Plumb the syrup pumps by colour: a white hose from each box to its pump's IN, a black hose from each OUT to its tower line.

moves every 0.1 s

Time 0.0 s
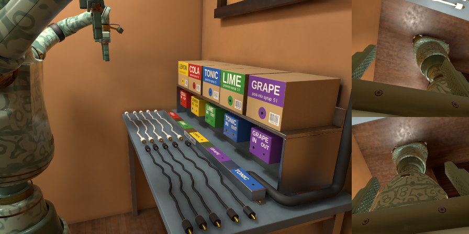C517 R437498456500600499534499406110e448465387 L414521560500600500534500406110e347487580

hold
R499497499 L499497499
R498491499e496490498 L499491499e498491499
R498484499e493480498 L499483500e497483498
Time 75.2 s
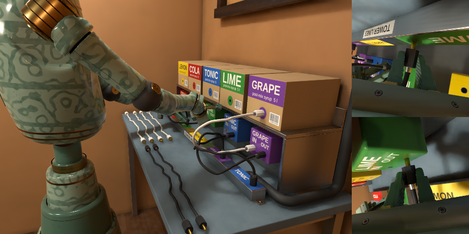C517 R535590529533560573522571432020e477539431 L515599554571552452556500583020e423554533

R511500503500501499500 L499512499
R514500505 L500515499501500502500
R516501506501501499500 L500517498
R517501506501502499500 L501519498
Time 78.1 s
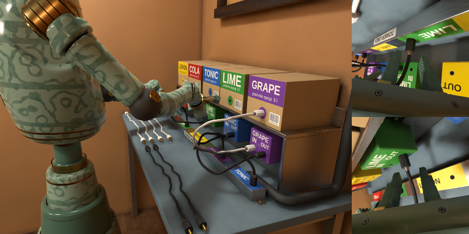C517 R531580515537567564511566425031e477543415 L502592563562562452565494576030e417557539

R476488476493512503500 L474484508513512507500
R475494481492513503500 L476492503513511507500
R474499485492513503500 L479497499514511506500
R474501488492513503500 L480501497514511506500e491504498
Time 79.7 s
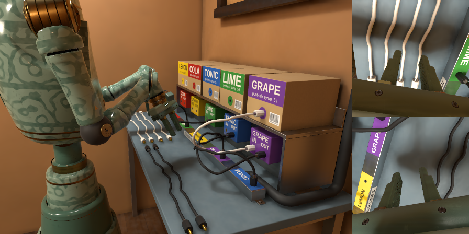C517 R500584470545589489438523425031e440561418 L469592558511599510597487523030e398562536

R499513446490515504500e481504492 L488504492517502508500
R499513446490515504500e479503496 L488503492516503508500
R498513447490515504500 L488503492516503508500e495502488
R498513448490515503500e483502498 L489503492516502507500e495502483
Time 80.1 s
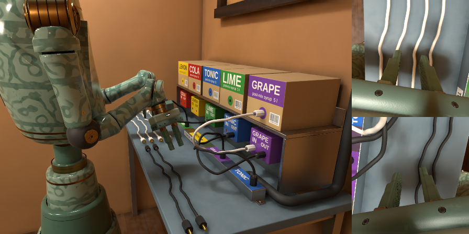C517 R500590447535588468421509439031e432563414 L464593555500594534598494516030e395563532

R498512449491514503500 L489502492516502507500e496502482
R498509460493511503500 L491501494512502506500e497501486
R498506473495508502500 L494501496508501504500e498501490
R499504486497505501500 L497501498504500502500e499500494
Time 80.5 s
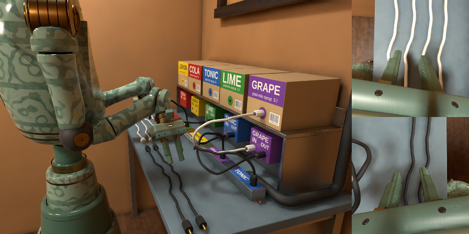C517 R500594430526585454412501453031e429563413 L460594552493586551599500514030e393563526

L499501499502500501500
L500500500
hold
hold
hold
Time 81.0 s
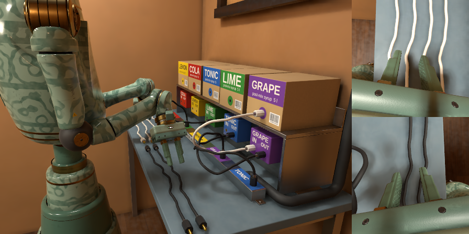C517 R499594428524585453411500454031e429563412 L460594552493585553599500513030e393563525

B501498500
B502490500
R500500499 B504478500
B506465500
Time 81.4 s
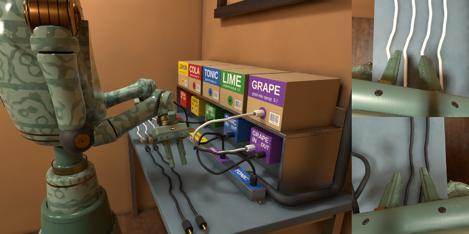C517 R502594423525584452411500454031e431563408 L463595547493585552599500513030e396563521

B508455500
B509450501
B509449501
B509451501
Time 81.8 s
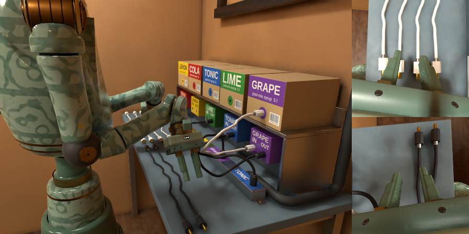C517 R512594406524585453411500454031e441563390 L472594529493585553599500514030e405563503

B508457501
B506466500
B504477500
hold
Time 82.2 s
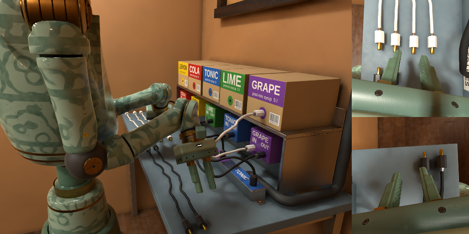C517 R520595391524585453411500454031e448563376 L480594515492585553599500514030e413563489

hold
hold
hold
hold
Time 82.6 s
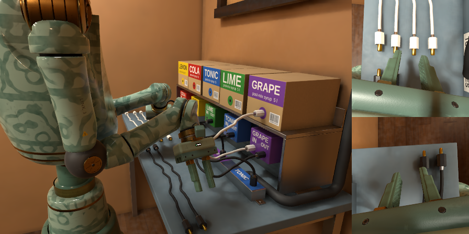C517 R519594392525585453411500454031e448563376 L479594516492585553599500514030e413563489

hold
hold
hold
hold
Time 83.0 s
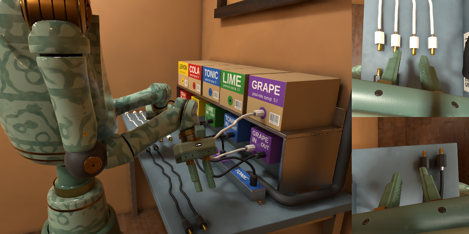C517 R519594392525585453411500454031e448563376 L479594516492585553599500514030e413563489

hold
hold
Le500500508
Le501500513
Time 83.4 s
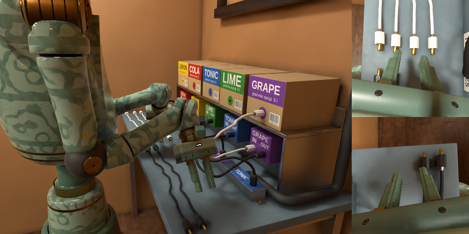C517 R519594392525585453411500454031e448563376 L479594516492585553599500514030e413563490

R498499498 L500499495
R496498495 L499498487500499500500
R493497491500501500500e488500502 L497498475e499500482
R490497487500502500500 L496499466500498500500e498499476
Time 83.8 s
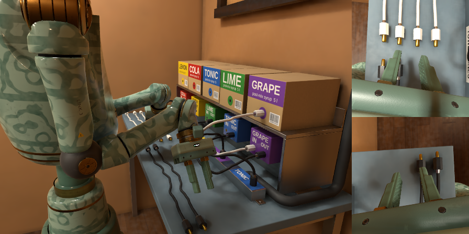C517 R517594389524585453411500455031e446564376 L479594508492585553599500515030e413563488

R490504488500502500500 L495506468e497499477
R493514490500502500500 L496515475500498500500
R496519494 L499520486
R498519498 L500520495e498500500
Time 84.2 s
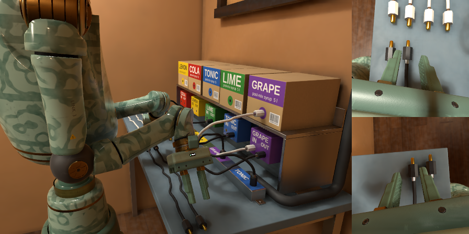C517 R514599386523585452410500457031e443564372 L478599499491584553598500517030e412563482

R499512500 L500512500e498500499
L499504500
R500501500
hold
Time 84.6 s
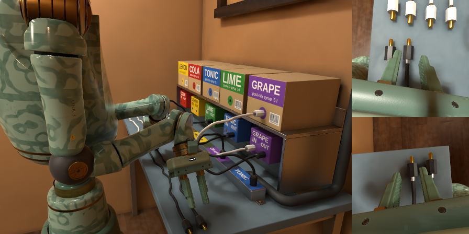C517 R514602386523585452410500457031e443564370 L477602499491585552598500517030e411563481

R500500500 L500500500
R500503499 L499503501
R500509497 L499508503
R501515495500501500500 L498514505499499500500e497500502
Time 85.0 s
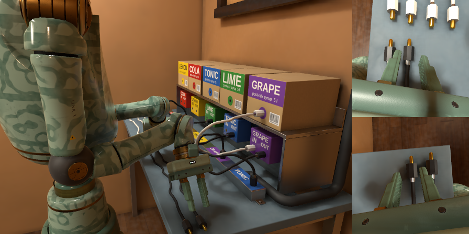C517 R514605385523585452410500457031e443563369 L477605500491585552598500518030e411563483

R502518494 L498518506e496500500
R502518495 L498518504e497500501
R501515496501500500500 L498515504e498500502
R501510497 L499511503
